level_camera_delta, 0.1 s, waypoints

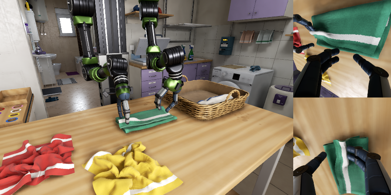R -100 329 610, 3 100 -7, -38 7 92, 51, tips 0 -48 146, 12 20 147, -12 20 147. L 72 298 645, -44 88 -18, 82 48 33, 34, tips 0 37 146, 12 -15 147, -12 -14 147. Base. Camera 1263, 0 36 93, 100 0 0

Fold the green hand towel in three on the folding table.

R503499496508495503489t500516500i500503500m500503500 L500500500500500500501t500500500i500500500m500500500 B500500500
